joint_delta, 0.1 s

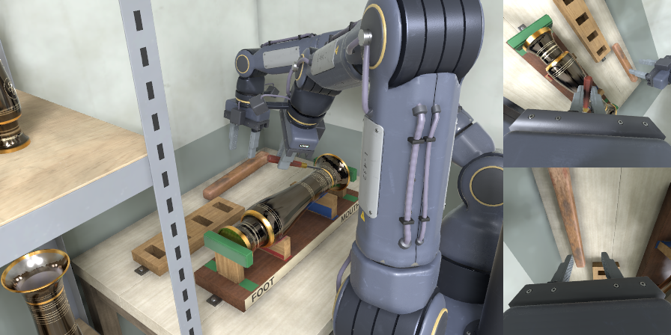R joints -11 53 -20 53 7 70 86, 650 -182 114, 9 18 -98, -100 0 -10, 54. L joints -85 25 -46 108 -15 43 96, 400 -32 223, 46 -10 -88, 63 -66 40, 12. Torso joints 473. Camera -107 615 653, 59 -65 -48, -76 -65 -6

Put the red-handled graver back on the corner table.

R543405536604557468459500 L483531512500530499551488
